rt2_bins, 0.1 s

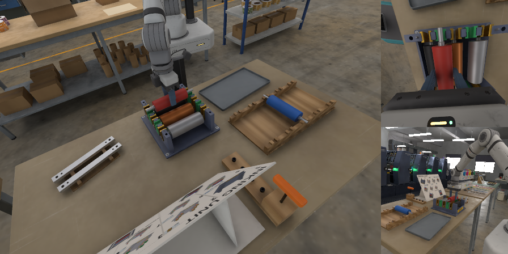R 609 -188 112, -1 0 -100, 98 19 -1, 41. Base. Camera 1176 -272 552, -66 17 -73, 35 93 -9

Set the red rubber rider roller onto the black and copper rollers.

0 128 128 127 128 128 128 182 128 128 128
